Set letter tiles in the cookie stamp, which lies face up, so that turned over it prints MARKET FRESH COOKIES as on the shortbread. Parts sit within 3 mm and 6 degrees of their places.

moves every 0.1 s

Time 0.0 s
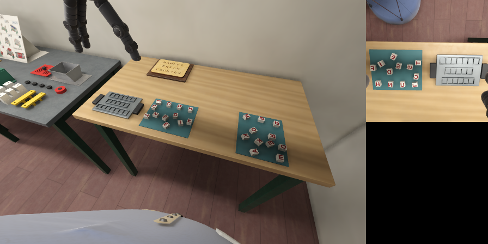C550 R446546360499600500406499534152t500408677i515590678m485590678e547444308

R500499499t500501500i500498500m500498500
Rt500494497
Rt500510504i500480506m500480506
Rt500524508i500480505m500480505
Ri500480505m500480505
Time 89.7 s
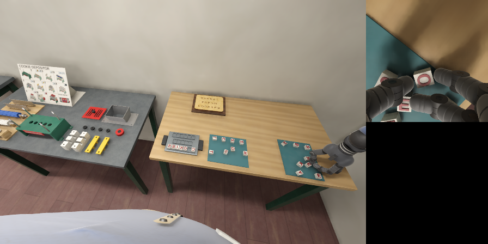C550 R683693335500600499541499409011t500470676i515518678m485489660e693551243

hold
Rt500503500i500497500
hold
Rt500502501i500497500
Rt500502501i500496499
Rt500503501i500496499
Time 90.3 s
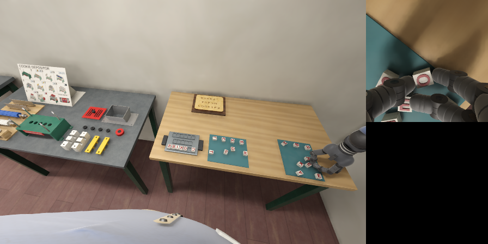C550 R683693335500600500541499409007t500473677i515515678m485489660e693551242

Rt500503500i500496499
Rt500504499i500495498
Rt500501499
Rt500500499i500496498
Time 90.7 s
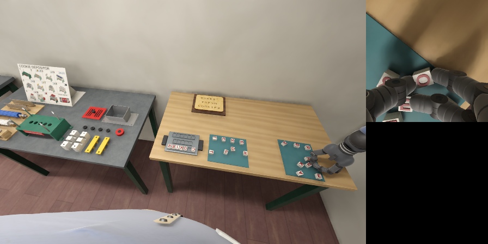C550 R683693335500600500541500409006t500474677i515514678m485489660e693551242

Rt500499499
hold
Rt500501499
Rt500503499
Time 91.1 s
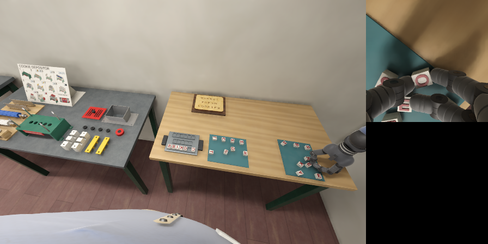C550 R683693335500600500541499409007t500472677i515513677m485489660e693551242

hold
R499492499
R499485499
R494477500500498500500
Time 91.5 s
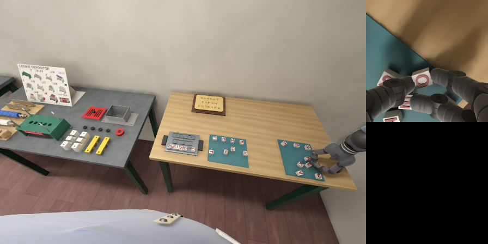C550 R683690334500600499541499409006t500473676i515513677m485489660e693550241

R486474502500496500500e500489500
R474474504500491500500
R462478506500487500500
R449486507499482500500
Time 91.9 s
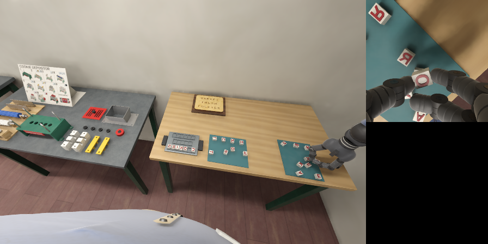C550 R673681336500600500551500414006t500473676i515513677m485489660e692546242

R440491509499479500500e495495526
R435496510500477500500e492494534
R435498510500477500500
R434498509500477501500
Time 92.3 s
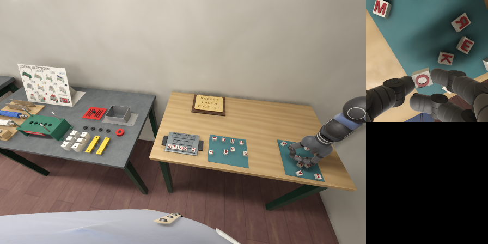C550 R648680341501600500575499434006t500473676i515513677m485489660e690544255

R435499508500477501500
R435498509500476501500e485499542
R434499509499476501500e482498546
R434499510499477500500e478498550
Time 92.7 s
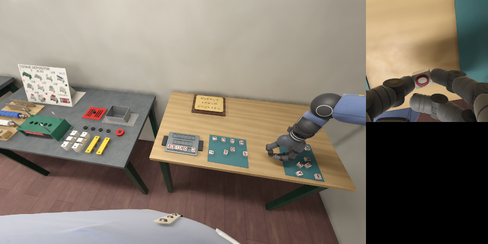C550 R621680345501600500593499464006t500473676i515513677m485489660e683543274

R434499510500477500500e476500549
R435497510500477501500
R435499508500477501500
R435499509500477501500
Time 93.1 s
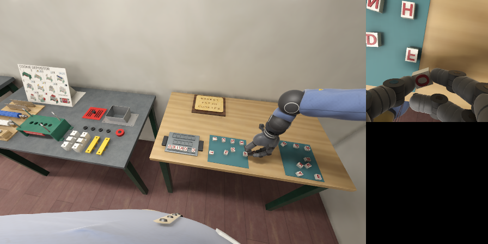C550 R594680349501600500600499496006t500473676i515513677m485489660e671544295

R435498510500477500500e462501550
R435498510500477500500e459499549
R434498510500477500500e457501547
R434498510500477501500e455503544
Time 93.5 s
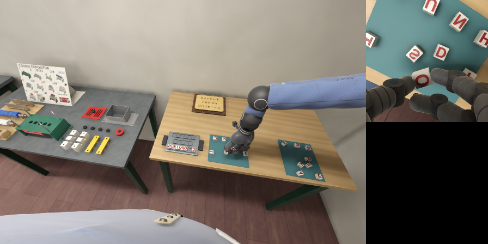C550 R568679353501600500595499530006t500473676i515513677m485489660e653543317

R435499509500477501500e452502542
R435500509500476501500
R435498510500476500500
R435501509500477500500
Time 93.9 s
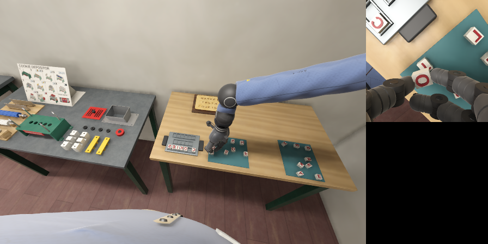C550 R541679357501600500580499560006t500473676i515513677m485489660e632543335

R435503509500478500500
R442507508500480501500
R452510507500483501500e457507520
R467511504500488501500e469508513
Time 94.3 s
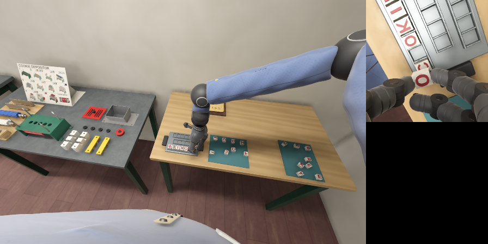C550 R518683361501600500559500581006t500473676i515513677m485489660e610546346

R479510502500493500500
R490507501501497500500
R496502500
hold
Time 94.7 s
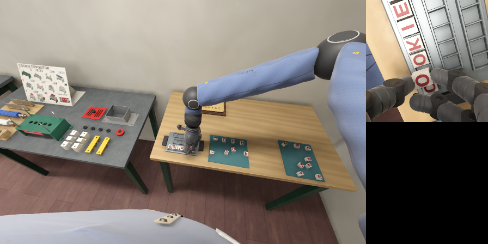C550 R512686362501600500553499585006t500473676i515513677m485489660e604548349

R499499499500500501500
hold
hold
hold
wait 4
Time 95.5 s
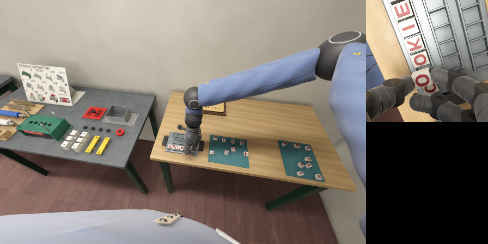C550 R512686362500600500553500585006t500473676i515513677m485489660e605548348

R500501501
R501502502
R500505501
R499506500
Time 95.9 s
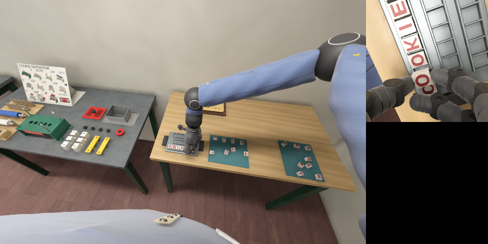C550 R513688362500600500553500585006t500473676i515513677m485489660e605549348

R499506499
R499505499
R499504499
R499503499
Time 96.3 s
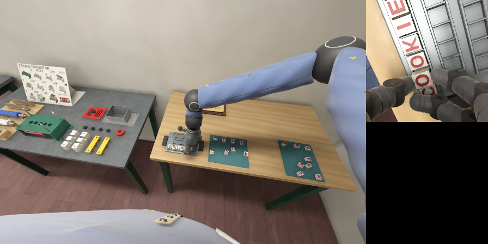C550 R513690362500600500553500585006t500473676i515513677m485489660e605551348

R499502500
R499502500
Rt500502500
R498501499
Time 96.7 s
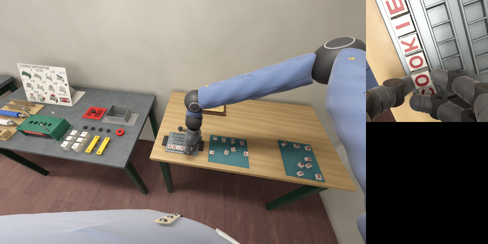C550 R513691363500600500553500585006t500472677i515513676m485489660e605552349

Rt500502501
Ri500498500
Rt500504500
Rt500505499
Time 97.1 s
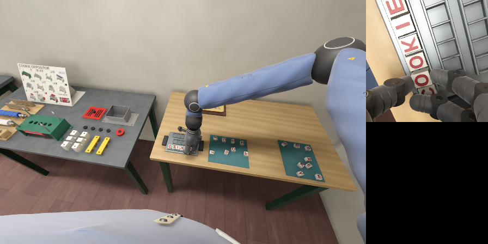C550 R513691363500600500553499585006t500472678i515513676m485489660e605552349

hold
Rt500498499i500502500
hold
Rt500498499
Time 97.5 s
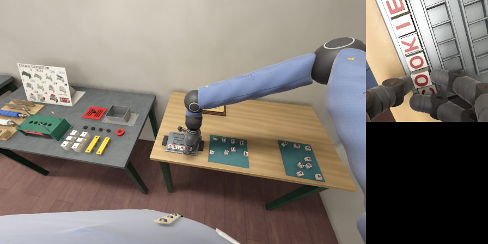C550 R513691362500600500553499585008t500471677i515513675m485489660e605552349

Rt500497500i500502500
Rt500495501i500502500
Rt500496501
Rt500498500i500503500
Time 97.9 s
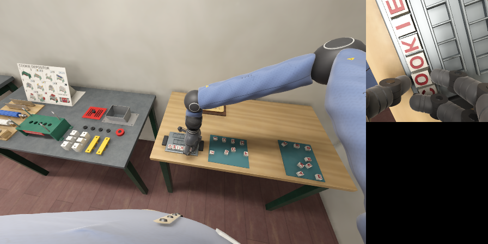C550 R513691362500600500553500585013t500466678i515514675m485489660e605552349

Ri500504501
Ri500505502
hold
Rt500501500i500504501
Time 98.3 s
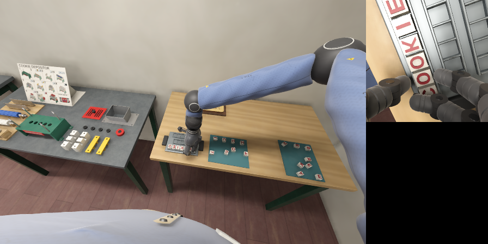C550 R513691362500600500553500585015t500466677i515519676m485489660e605552349

Rt500502500i500501501
Rt500503500i500499501
hold
R499494499i500498501
R499486499i500500501
R504480499500503499500
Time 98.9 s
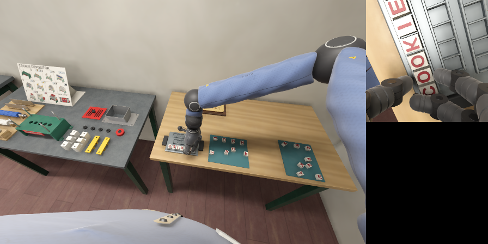C550 R513689362500600500553500585012t500469677i515518678m485489660e605550348

R511478498500507499500t500501499
R523479497500513500500
R535482496500520500500
R548488494500527500500
